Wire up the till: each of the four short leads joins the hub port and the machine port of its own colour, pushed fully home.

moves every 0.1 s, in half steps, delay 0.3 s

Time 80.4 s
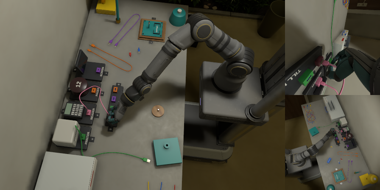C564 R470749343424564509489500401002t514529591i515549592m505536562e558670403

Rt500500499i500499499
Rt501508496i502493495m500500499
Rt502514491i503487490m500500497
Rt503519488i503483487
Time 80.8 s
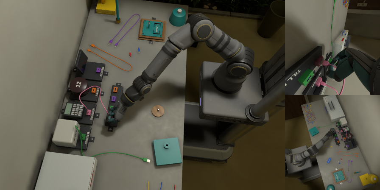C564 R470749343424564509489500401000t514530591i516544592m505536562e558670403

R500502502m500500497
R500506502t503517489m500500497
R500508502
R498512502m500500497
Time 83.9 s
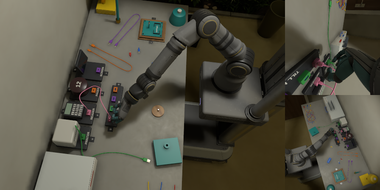C564 R476744344427568509488500401011t515523591i514556592m505536561e563664404

hold
hold
hold
hold
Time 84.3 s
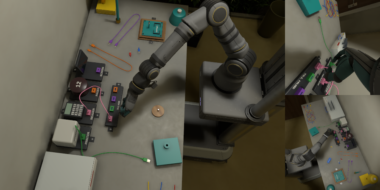C564 R487736349447584509484500401011t515523591i515556592m505536562e570661413

B500501500
B500507500
B500519500
B500533500
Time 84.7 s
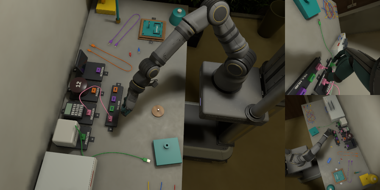C564 R487735349449586508484500401011t515523591i515556592m505536562e570661413

B500545500
B500554500
B500561500
B500564499
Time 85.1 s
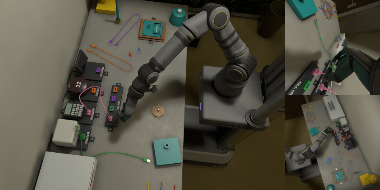C564 R486735340449586508484500401011t515523591i515556592m505536562e569661406

B500564499
B500560500
B500554500
B500545500
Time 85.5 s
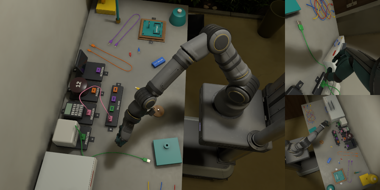C564 R483735314449586508484500401011t515523591i515556592m505536562e567661382

B500533500
B500519500
hold
hold
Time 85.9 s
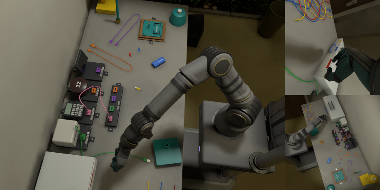C564 R481736292449586509484500401011t515523591i515556592m505536562e564661359

hold
hold
hold
hold
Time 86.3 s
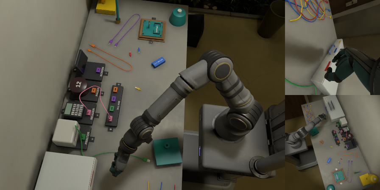C564 R480735290449586508484500401011t515523591i515556592m505536562e564661354

R511494511497502486500
R524488518495504470500
R534484527492506456500
R539486535489506447500
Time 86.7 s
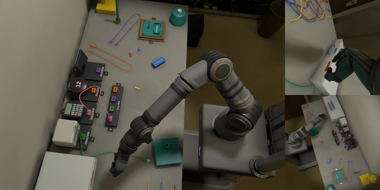C564 R481735290449586508484500401011t515523591i515556592m505536562e563661354

R539492539487508441500
R540500541484508435500
R538510541484510429500
R535520539484508427500
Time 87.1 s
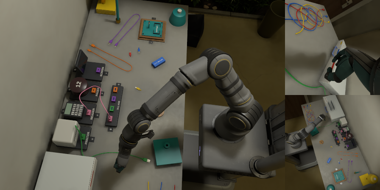C564 R486734294469595506481500402011t515523591i515556592m505536562e564662358

R533532535482510425500
R533542531482508425500
R534554523480510425500
R535562515480508427500
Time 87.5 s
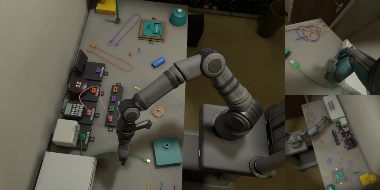C564 R493736300506600498476500403011t515523591i515556592m505536562e561667362

R535568507478510432500
R532572501481508437500
R526572500484506449500
R516568501489504463500
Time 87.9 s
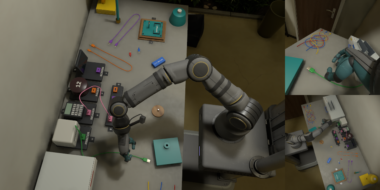C564 R499742303539591488471500404011t515523591i515556592m505536562e554678363

R510548499492504477500
R504528502
hold
hold
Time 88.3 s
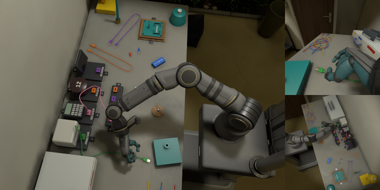C564 R504754302565573478468500405011t515523591i515556592m505536562e548691364

hold
R500500500
hold
hold
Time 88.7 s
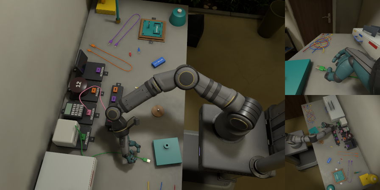C564 R504756302567570476467500406011t515523591i515556592m505536562e547694363

hold
R512504497500498500500
R525510492
R535516489
R539520489500498502500
R535524489
R531530489
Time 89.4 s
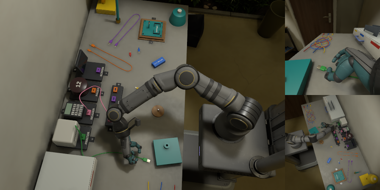C564 R506757302567570477467500405011t515523591i515556592m505536562e547694364

R522530494500498500500
R512528497
R504520500
R502516500
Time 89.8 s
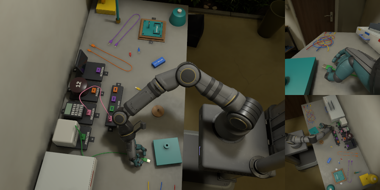C564 R512761300567571477468500405011t515523591i515556592m505536562e549693366

hold
hold
hold
Rt499500499
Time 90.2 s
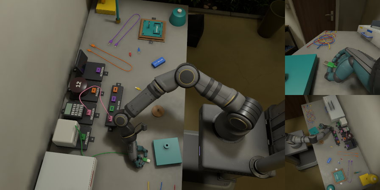C564 R513764299567571478469500405011t515523591i515556592m505536562e548695366

hold
Rt498500500m499501501
Ri499499501
hold
Rm500500501
hold
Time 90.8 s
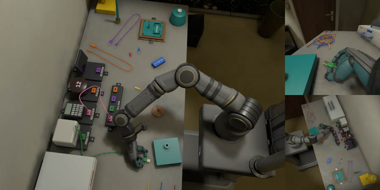C564 R513765299567571478469500405011t515523590i515556591m505537562e548695366

hold
Rt499505500i500495500
R500506502t500505500
Ri501495500
Rt499499500i500495500
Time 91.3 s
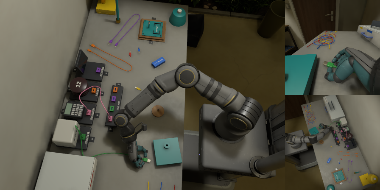C564 R513764299567571478469499405011t515523590i514556591m505537563e548695366

Ri500499500
Rt500506497i501493497m500500498
Rt501514494i503487493m500500497
Rt501518490i503483489
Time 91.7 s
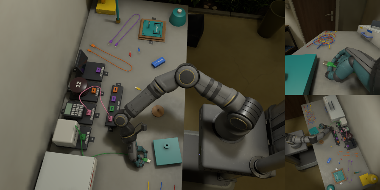C564 R513765299567571478469499405006t515526591i515551592m505537563e548695366

Ri502483490m500500497
Rt501518491
Rm500500497
Rt501518490
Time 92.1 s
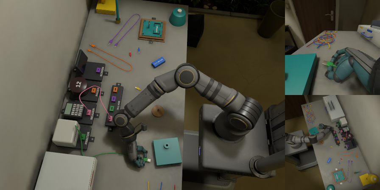C564 R513765299567571478469500405004t516527590i518550591m505537560e548695366

Ri503482488m500500497
hold
hold
Ri503482489m501500498
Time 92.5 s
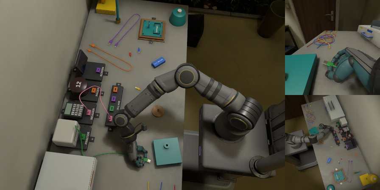C564 R513765299567571478469500405004t516527590i516550591m505537557e548695365

R500492502
R500468502
R499432506502500504500m500501499
R495392510505498512500t501515491i503485491m500501499
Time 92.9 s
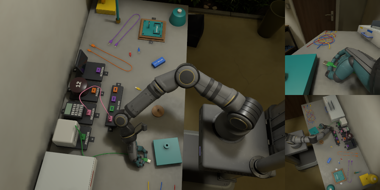C564 R513765299567571478469499405004t516527591i516550591m505537554e548695366

R490364519508494523500t500511494i501489494m500501498e543408508
R484348529511492535500i502490494e555398505
R479346542516488547500t500513493i502488493e564398503
R473352557519486553500t501515492i503486492e568404496
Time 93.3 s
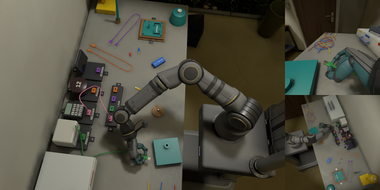C564 R512757300566572479469500405005t516527591i515550592m506538553e550689366

R462364569519484559500t501516491i503485490m500500501
R453378584519482563500t501518490i504483489
R442398597522480566500t502519489i504483488
R435422610524480568500t501519489
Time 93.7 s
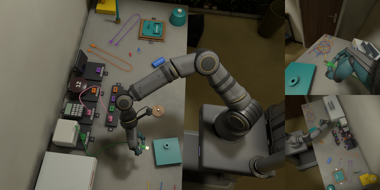C564 R508732307546588489475501403005t516527591i515550592m506538552e559674367

R430450618524480570500
R426478623524480570500t501518490i504484489
R424508621524480572500t501513493i503487493m500500499
R424538617524482572500t500509495i502491495
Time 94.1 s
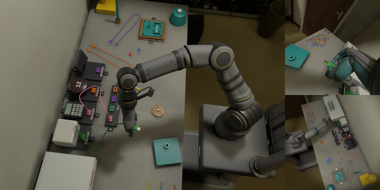C564 R498717322512599502484504401005t516527591i515550592m506538553e568664367

R429568606522484574500t500510495
R434596594520486575500t500512494i502489494
R442614577518488571500t500514493i502487492m500500501
R453622558513490563500t501515492i503486491
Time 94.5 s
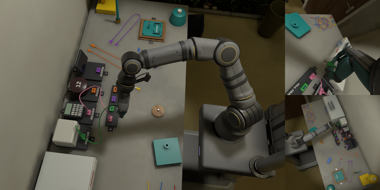C564 R485718341474595514491512401005t516527591i515550592m506538552e573664371

R465616537510492551500t501517490i503484489
R476604520507496534500t502518489i501483488
R485580509
R492550503501500508500
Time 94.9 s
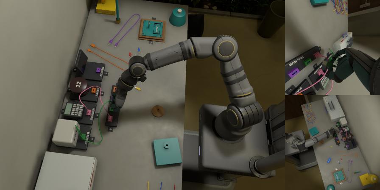C564 R475734353441578519492518402005t514527591i517550592m506538553e577671380

Rt502515491i503485490
Rt501511494i502489494m500500499
Rt501509495i502491495
hold
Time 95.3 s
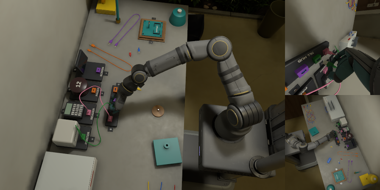C564 R472745355432571520491519402005t515527591i515550592m506538553e576679385

Rt501509496
hold
hold
hold
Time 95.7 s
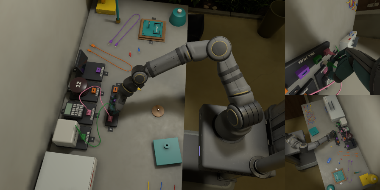C564 R472747355432570520491519402005t515527591i516550592m506538552e576680386

R498506502498494500500
R496514502498490502500
R496520502496486502500
R496520500496484502500
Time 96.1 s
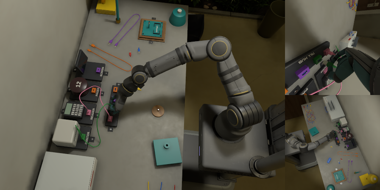C564 R472747355432570520491519402005t515526591i516550592m506538552e576680386

R496514500496488502500
hold
R498504500
R500502500
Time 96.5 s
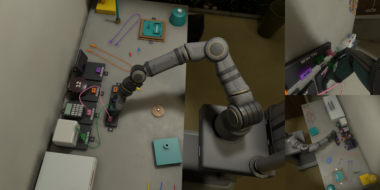C564 R471749355430570513498517401005t515526591i516550592m506538552e576685388

hold
hold
hold
hold
hold
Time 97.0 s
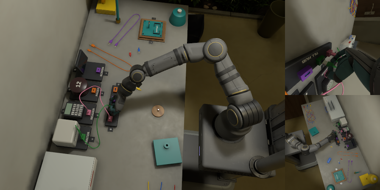C564 R471750355429570511500516401005t515526591i516550592m506538552e575687389

R500502500498504500500
R500504500496508502500
hold
R500504500
R498502500
R496502500
R496502498500500502500
